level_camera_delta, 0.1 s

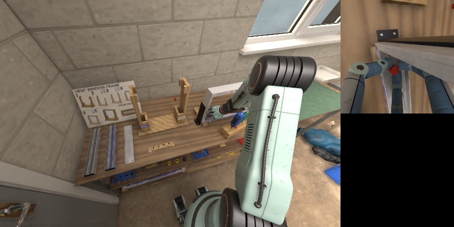R 283 655 550, -33 85 40, 34 -29 89, 14, tips 0 -17 146, 10 6 144, -15 8 146. Base. Camera 1509, 0 75 66, 100 0 0

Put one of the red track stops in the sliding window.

R500501500500500500501t500499500i501501500m499501500 B500500500
